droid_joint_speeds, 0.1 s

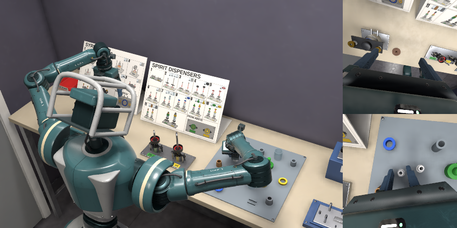R joints 102 57 -122 102 -103 41 29, 542 -269 919, 45 19 -87, 38 -92 0, 34. L joints 122 57 -108 92 -73 99 -147, 467 333 1121, 0 0 -100, 0 -100 0, 110. Torso joints 409. Base. Camera -631 -781 2175, 64 45 -62, 53 -85 -7

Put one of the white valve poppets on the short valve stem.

[-0.01, -0.02, 0.00, -0.03, 0.01, -0.01, 0.00, 0.69, 0.00, 0.00, 0.00, 0.00, 0.00, 0.00, 0.00, 0.00, 0.000, 0.000, 0.000, 0.00]
